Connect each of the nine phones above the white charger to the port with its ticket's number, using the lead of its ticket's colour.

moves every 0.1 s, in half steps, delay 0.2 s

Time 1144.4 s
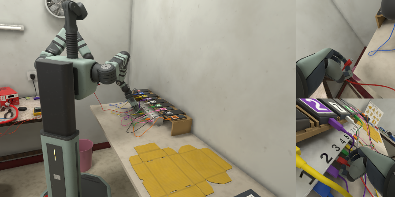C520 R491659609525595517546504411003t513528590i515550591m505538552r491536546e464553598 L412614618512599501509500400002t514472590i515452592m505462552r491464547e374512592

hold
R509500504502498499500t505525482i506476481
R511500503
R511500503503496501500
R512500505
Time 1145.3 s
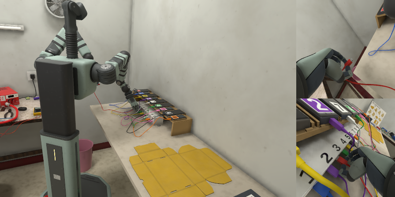C520 R492659609524595519548505413003t513528590i515550591m505538552r491536546e464552598 L411614618513599501509500400002t514472590i515452592m505462552r491464547e374512592

R508500502499502498500
R506500503499504498500
R505500501498504497500
R504498500498504497500
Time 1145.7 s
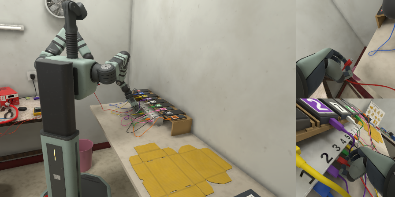C520 R492660609525595518547504412003t513528590i515550591m505538552r491536546e464553598 L412615618512599501509500400002t514472590i515452592m505462552r491464547e374512592

R503498501499504498500t505525482
Rt504519488i504481487m500500502r500499502
Rt502506496i501494496m500500505r500499504
Rt501496501i499505500m500499509r501498508
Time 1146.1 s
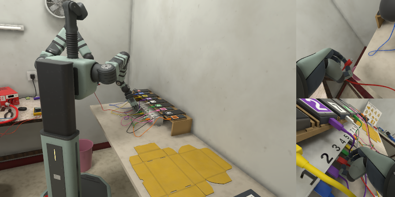C520 R492660609527595516544502410003t513528590i515550591m505538553r491536546e463554598 L412615618512599501509500400002t514472590i515452592m505462552r491464547e374512592

Rt501494501i499507500
Rt501493502i499507500m500500505r500499505 Lt502491496
Rt501494500i499506500
Rt501495500
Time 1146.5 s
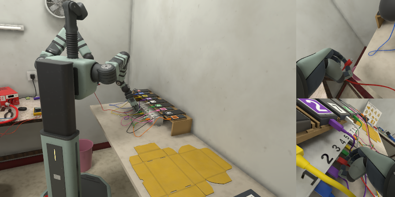C520 R492659609527595516544503410007t513525590i515554591m505536561r492534554e463554598 L412614618512599501509500400002t514472590i515452592m505462552r491464547e374512592

hold
hold
R498502497t501498501i500500501
R493502495502500492500t501499501
R484504493506500483500i500499501
